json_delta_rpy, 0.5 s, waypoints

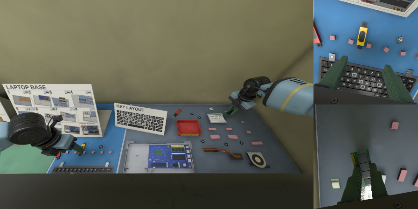R 550 -458 62, 0 0 -100, -93 -37 0, 16. L 316 377 93, -1 1 -100, -1 -100 -1, 63. Base. Head 0 50. Camera 171 0 586, 64 0 -77, 0 -100 0

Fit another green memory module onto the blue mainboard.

{"right": {"position": {"x": -110.2, "y": 153.9, "z": -0.1}, "rotation": {"roll": 0.3, "pitch": 0.2, "yaw": -9.4}, "grip": 0.12}, "left": {"position": {"x": 0.1, "y": 0.1, "z": 0.2}}, "head": {"pan": 0.1, "tilt": -0.1}}
